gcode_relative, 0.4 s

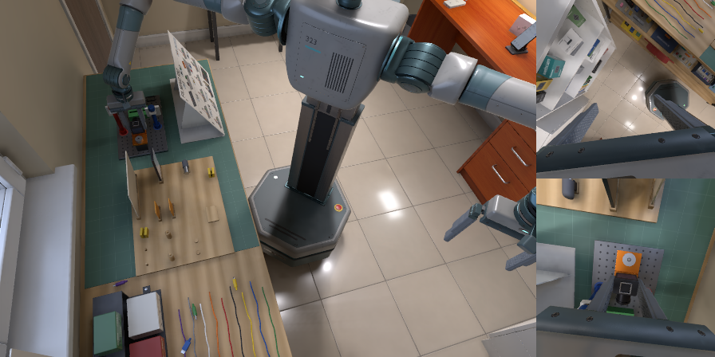R 351 -662 852, 0 0 -100, 70 -72 0, 49. L 433 531 1219, 0 0 -100, 0 -100 0, 128. Base. Camera 930 214 1928, -49 -23 -84, -48 87 5

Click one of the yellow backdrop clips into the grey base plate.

T1 G91 G1 X-0.3 Y0.3 Z0.3 A-0.1 B-0.3 C0.0 S62.3
T2 G91 G1 X-0.3 Y0.4 Z-0.1
